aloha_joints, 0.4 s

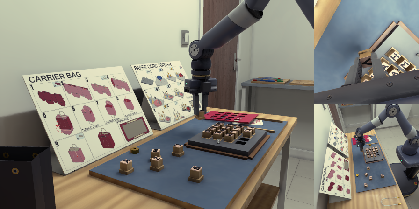R joints 15 49 73 0 58 20, 567 -131 103, 0 0 -100, -57 -82 0, 22. Torso joints 511. Base. Camera 154 784 337, 54 -82 -20, -84 -55 -1
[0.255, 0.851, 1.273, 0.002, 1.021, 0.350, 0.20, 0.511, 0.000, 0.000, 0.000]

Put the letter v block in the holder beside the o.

[0.254, 0.709, 1.541, -0.003, 0.897, -0.449, 0.00, 0.511, 0.000, 0.000, 0.000]
